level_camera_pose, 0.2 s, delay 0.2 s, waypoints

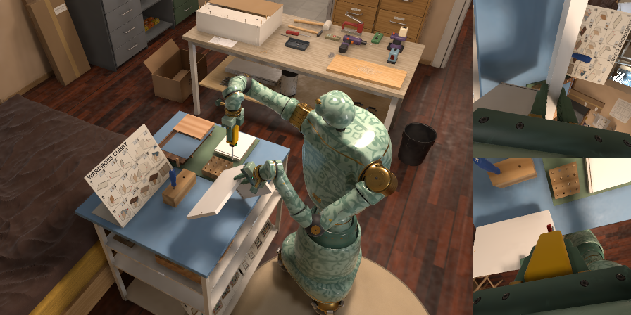R -19 1182 1385, -2 100 0, 49 1 87, 42. L 6 1311 1237, -67 65 35, -57 -76 31, 16. Base. Camera 1562, 0 69 72, 100 0 0
R495795596498600500549501587042 L502828559433565535443424531016 B500500500

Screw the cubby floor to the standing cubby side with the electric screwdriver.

R496795596498600500549501587001 L519825549455587522423450540000
